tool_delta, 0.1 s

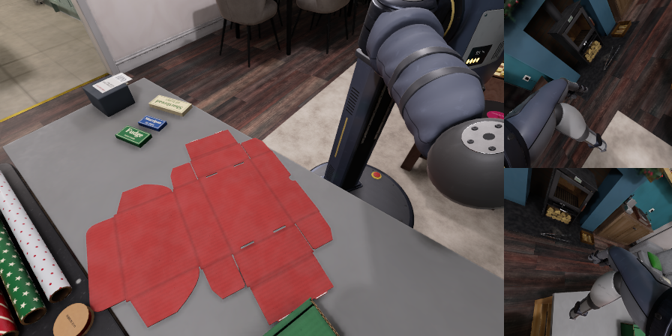R 567 279 71, -1 100 0, 36 0 -93, 96, tips 15 -12 123, 21 106 124, 4 106 125, -13 107 122, -28 104 102. L 853 359 399, 0 100 1, -37 -1 93, 96, tips 15 12 123, 21 -106 124, 4 -106 125, -13 -107 122, -28 -104 102. Base. Camera 526, -4 75 66, 100 5 0

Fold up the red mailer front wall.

R494498499500501500500 L505502498500499500500 B504500461
